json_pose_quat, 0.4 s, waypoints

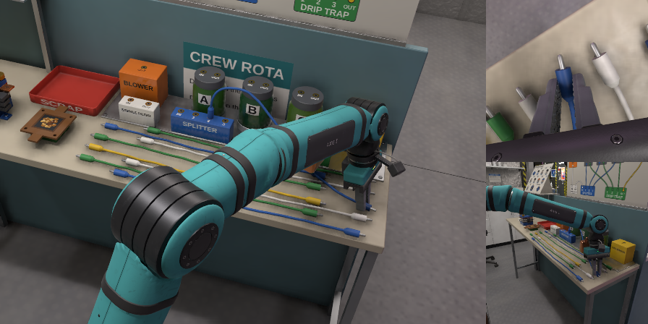R 847 -266 15, -3 -23 -97, -99 11 0, 14. Camera -41 -331 860, 69 29 -67, 45 -89 7
{"arm": {"position": [0.847, -0.266, 0.015], "rotation": [0.090, 0.662, -0.740, 0.078], "gripper": 0.014}}

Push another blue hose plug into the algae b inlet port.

{"arm": {"position": [0.884, -0.174, 0.115], "rotation": [-0.075, 0.650, -0.753, -0.064], "gripper": 0.000}}
